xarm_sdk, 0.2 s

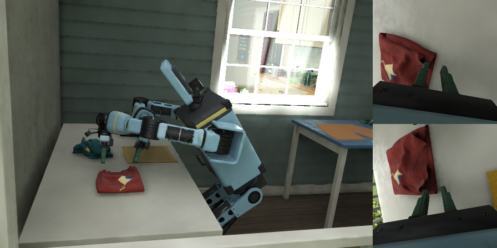R 454 29 857, 33 50 -80, 9 -86 -50, 28. L 618 36 858, 5 44 -90, 2 -90 -44, 28. Base. Camera 656 1716 1514, -25 -93 -26, -97 24 8
right.set_servo_cartesian([454.5, 29.4, 856.6, -147.9, -19.3, -5.6])
right.set_gripper_position(216)
left.set_servo_cartesian([617.5, 35.7, 858.2, -153.8, -2.9, 0.0])
left.set_gripper_position(213)
base.move(0.0, 0.0, 0.0)

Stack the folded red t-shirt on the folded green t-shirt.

right.set_servo_cartesian([454.6, 27.4, 867.3, -154.8, -18.9, -4.3])
right.set_gripper_position(262)
left.set_servo_cartesian([617.5, 32.5, 868.7, -158.7, -1.8, 0.2])
left.set_gripper_position(260)
base.move(0.0, -0.1, 0.0)
